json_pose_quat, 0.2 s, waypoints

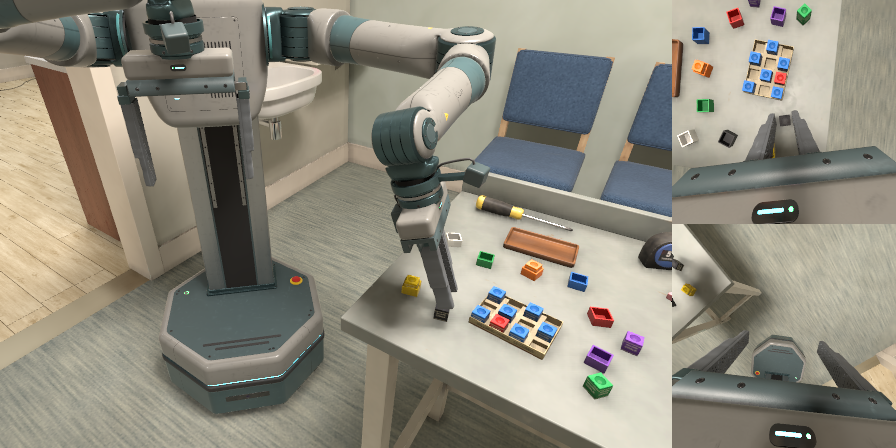R 602 29 228, 0 0 -100, 0 -100 0, 128. L 727 383 50, 18 29 -94, 86 -51 0, 30. Camera 1201 121 498, -83 15 -53, 18 98 0
{"right": {"position": [0.602, 0.029, 0.228], "rotation": [0.001, 1.000, 0.000, -0.001], "gripper": 0.128}, "left": {"position": [0.727, 0.383, 0.050], "rotation": [0.086, -0.856, -0.486, -0.151], "gripper": 0.030}}

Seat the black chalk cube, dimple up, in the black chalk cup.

{"left": {"position": [0.727, 0.383, 0.041], "rotation": [0.086, -0.856, -0.487, -0.152]}}
